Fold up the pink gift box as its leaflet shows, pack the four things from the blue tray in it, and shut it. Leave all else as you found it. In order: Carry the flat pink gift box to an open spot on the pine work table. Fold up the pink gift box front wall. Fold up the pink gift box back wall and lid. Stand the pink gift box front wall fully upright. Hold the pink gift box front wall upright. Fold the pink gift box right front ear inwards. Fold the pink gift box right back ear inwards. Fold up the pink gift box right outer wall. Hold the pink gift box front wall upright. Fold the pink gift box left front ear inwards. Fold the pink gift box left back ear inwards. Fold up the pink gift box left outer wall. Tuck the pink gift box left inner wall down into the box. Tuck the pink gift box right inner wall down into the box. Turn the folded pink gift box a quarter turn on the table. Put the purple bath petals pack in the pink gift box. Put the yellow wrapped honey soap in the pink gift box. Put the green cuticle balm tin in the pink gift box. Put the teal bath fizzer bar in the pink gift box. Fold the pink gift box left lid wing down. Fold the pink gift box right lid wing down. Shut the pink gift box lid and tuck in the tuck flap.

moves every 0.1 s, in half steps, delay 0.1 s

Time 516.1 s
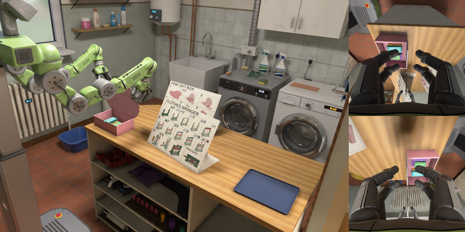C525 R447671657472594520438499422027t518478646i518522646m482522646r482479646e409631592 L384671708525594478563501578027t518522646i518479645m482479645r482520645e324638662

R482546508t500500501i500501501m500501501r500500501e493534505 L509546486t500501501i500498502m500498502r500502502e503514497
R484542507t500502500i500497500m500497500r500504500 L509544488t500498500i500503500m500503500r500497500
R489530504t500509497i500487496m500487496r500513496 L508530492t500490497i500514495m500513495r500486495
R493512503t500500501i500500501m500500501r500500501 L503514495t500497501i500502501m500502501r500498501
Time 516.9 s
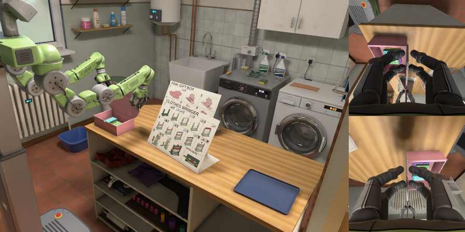C525 R444682660472594520438499422009t518486645i518512644m482512644r482489644e407638593 L387682705526594478563501578011t518515645i518488645m482488645r482512645e324643660

Rt500503500i500496499m500496499r500505499 L498498498t500497499i500504499m500504499r500496499
Rt500501500i500498500m500498500r500502500 Lt500498500i500502500m500502500r500498500
Rt500502500i500496499m500496499r500504499 Lt500497499i500505498m500504498r500495498
Rt500510496i500485494m500485494r500515494 Lt500490496i500515494m500515494r500485494
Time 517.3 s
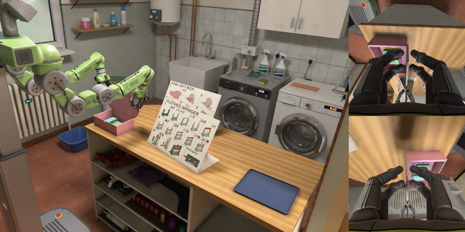C525 R444682660473594520438499422013t518485646i518514646m482513646r482487646e407638593 L387682705525594478563501578012t518515646i518486646m482486646r482514646e324643660

Rt500501500i500499500m500499500r500501500 Lt500499500i500501500m500501500r500499500
Rt500506498i500491497m500491497r500509497 Lt500495498i500508497m500508497r500492497
Rt500497502i500506503m500505502r500495502 Lt500494498i500510496m500510496r500488495
Rt500499502i500505502m500505502r500495502 Lt500491496i500513494m500514494r500486493
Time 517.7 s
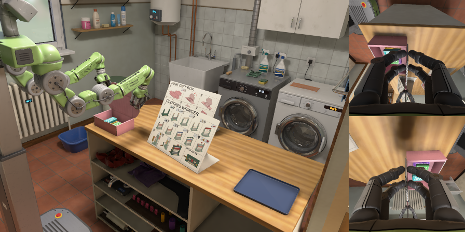C525 R444682660473594520438499422002t518489645i518508644m482508645r482492645e407638593 L387682705526594478563501578002t518510645i518492644m482492644r482509644e324643660

Rt500501500i500498499m500498499r500503499 Lt500485492i500521487m500522487r500477486
Rt500510495i500484493m500483493r500517493 Li500522487m500522487r500476486
Rt500517491i500474486m500474486r500526486 Li500521488m500521488r500477487
Rt500500501i500500501m500500501r500501500 Lt500485492i500522487m500523487r500476486
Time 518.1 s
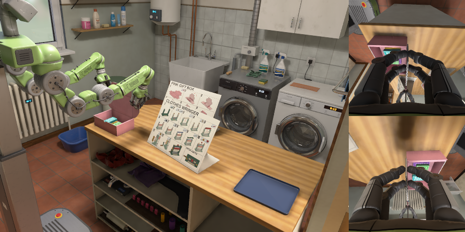C525 R444682660472594520438499422000t518492645i518506644m482507644r482493645e407638593 L387682705525594478563501578000t518508644i518495643m482494643r482507644e324643660

Rt500508497i500489495m500488495r500514494 Lt500484491i500524485m500524485r500474484
Rt500517491i500477487m500476486r500525485
Rt500521488i500472482m500471481r500530481
hold
